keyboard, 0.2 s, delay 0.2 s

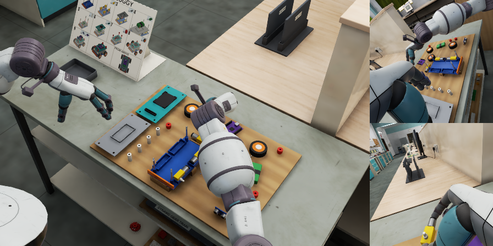R 96 1039 1082, -31 71 64, 90 1 43, 37, tips 21 21 153, 21 100 154, 9 56 78. L -316 920 909, 0 100 1, -99 0 -13, 119, tips 21 14 152, 30 -130 154, 6 -130 154. Base. Camera 1905, 0 72 69, 100 0 0

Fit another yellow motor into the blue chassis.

R> d3 r14 s31 k7 q1 l5 x16
